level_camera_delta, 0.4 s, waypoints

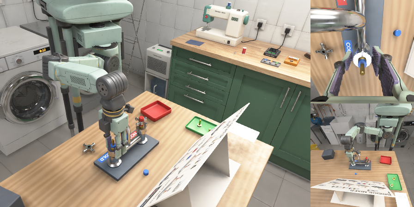R -105 593 592, -1 100 -1, 77 0 -63, 47. Base. Camera 681, 3 56 83, 100 -6 0

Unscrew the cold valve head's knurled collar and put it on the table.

R503500494500607499500 B500500500
